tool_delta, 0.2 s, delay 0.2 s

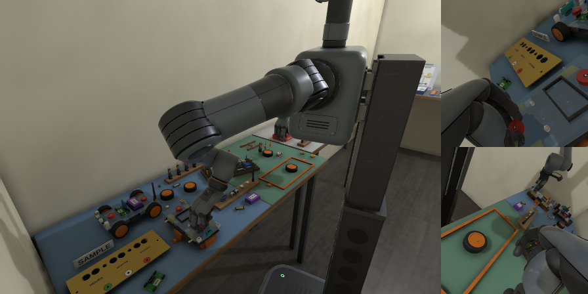R 315 511 1168, 0 100 -1, -59 -1 -80, 31, tips 17 14 109, 27 79 110, 6 44 75, -13 40 67. L -80 565 613, -1 100 0, 71 1 71, 14, tips 14 -31 122, 25 -62 124, 6 -62 124, -14 -42 57. Base. Camera 632, -1 42 91, 100 4 0

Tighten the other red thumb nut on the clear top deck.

R500500500t500500500i500500501m500500500r500500500 L499501502499500499486t505474489i499514495m500514493r500501500 B500500500
